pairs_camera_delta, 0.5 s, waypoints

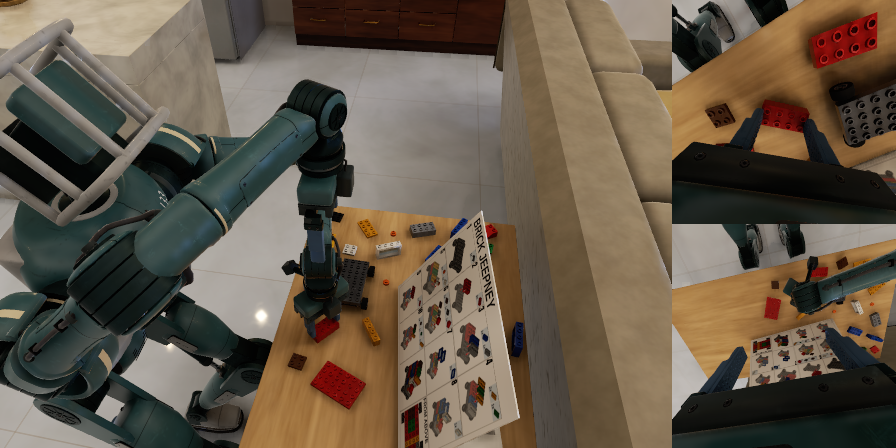R -17 4 748, 3 71 70, 15 -70 70, 110. L -27 219 1056, 2 71 71, 78 -46 43, 57. Base. Camera 929, -3 -71 -70

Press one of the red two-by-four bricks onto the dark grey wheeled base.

R: position x=+0 y=+0 z=+0 | L: position x=+18 y=-71 z=-23 rotation rx=-0.4 ry=-8.0 rz=-8.1 grip=-10
